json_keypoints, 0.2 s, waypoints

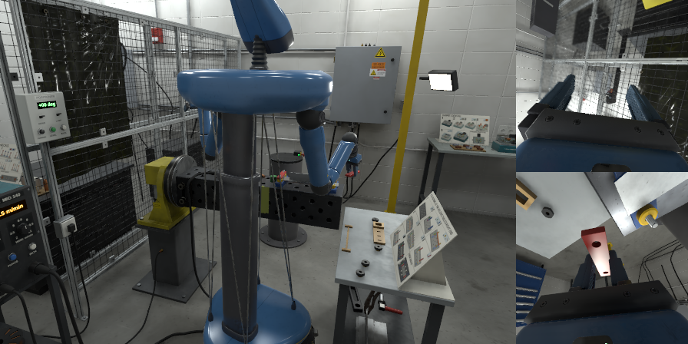R 567 -287 251, 42 -4 -91, 17 98 3, 28. L 346 676 551, 46 78 -42, -86 50 0, 94. Base. Camera -1107 -709 791, 81 50 -31, 53 -85 1
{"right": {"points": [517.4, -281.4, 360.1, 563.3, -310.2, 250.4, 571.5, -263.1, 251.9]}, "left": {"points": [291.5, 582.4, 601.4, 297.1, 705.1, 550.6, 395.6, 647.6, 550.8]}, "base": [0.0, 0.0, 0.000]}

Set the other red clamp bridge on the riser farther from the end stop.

{"right": {"points": [487.8, -240.5, 370.4, 540.9, -245.0, 262.4, 539.6, -225.1, 262.8]}, "left": {"points": [290.9, 582.6, 601.5, 296.7, 705.2, 550.6, 395.1, 647.7, 550.9]}}
